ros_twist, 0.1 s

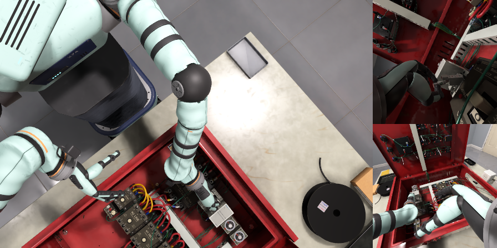R 483 -57 399, 25 69 -68, 78 -56 -28, 81, tips 13 -10 103, 18 89 104, 3 90 105. L 727 78 124, 44 25 -86, -90 15 -42, 1, tips 15 -28 91, 16 -46 92, 5 -37 57. Camera 548 95 1027, -9 8 -99, 63 78 0

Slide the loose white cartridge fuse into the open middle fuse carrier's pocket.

right_twist: {linear: {x: 0.000, y: 0.000, z: 0.000}, angular: {x: 0.00, y: 0.00, z: 0.00}}
right_gripper: {position: 0.081}
right_thumb: {thumb_x: 0.000, thumb_y: 0.000, thumb_z: 0.000}
right_index: {index_x: 0.000, index_y: 0.000, index_z: 0.000}
right_middle: {middle_x: 0.000, middle_y: 0.000, middle_z: 0.000}
left_twist: {linear: {x: 0.015, y: -0.012, z: -0.009}, angular: {x: 0.14, y: 0.31, z: -0.23}}
left_gripper: {position: 0.001}
left_thumb: {thumb_x: 0.000, thumb_y: 0.000, thumb_z: 0.000}
left_index: {index_x: 0.000, index_y: 0.000, index_z: 0.000}
left_middle: {middle_x: 0.000, middle_y: 0.000, middle_z: 0.000}
